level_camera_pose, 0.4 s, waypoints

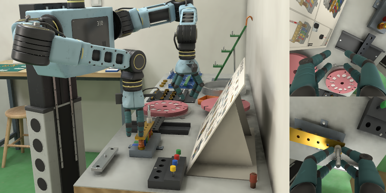R -46 399 1099, 0 100 0, 9 0 -100, 14, tips 19 -15 130, 19 16 130, -19 11 129, -19 -10 129. L 145 351 1344, 0 100 0, -98 0 -20, 32, tips 19 24 131, 19 -24 131, -19 -23 131, -19 23 131. Base. Camera 1302, -1 25 97, 100 4 0
R489600525500600500509500400014t500500500i500500500m500500500r500500500 L536588586500600500402500480032t500500500i500500500m500500500r500500500 B500500500

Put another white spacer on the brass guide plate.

R489598525500600500509500400015t500498500i500501500m500501500 L530590586500600500401500490061t500515500i500485500m500485500r500515500
